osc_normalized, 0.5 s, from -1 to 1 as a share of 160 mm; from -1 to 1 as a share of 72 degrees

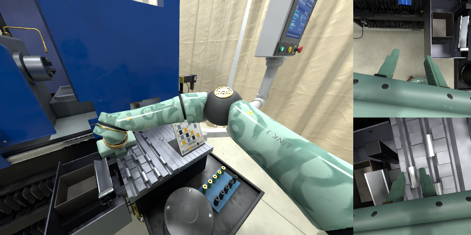R 644 39 184, 46 10 -88, 21 -98 0, 28. L 410 338 378, 50 0 -87, 0 -100 0, 50. Base. Head -23 29. Camera 233 -35 542, 81 -34 -48, -39 -92 0

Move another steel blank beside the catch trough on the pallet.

[-0.156, -0.232, 0.123, 0.000, 0.000, 0.000, 0.50, 0.000, 0.000, 0.000, 0.000, 0.000, 0.000, 0.09, 0.000, 0.000, 0.000, 0.000, 0.000]
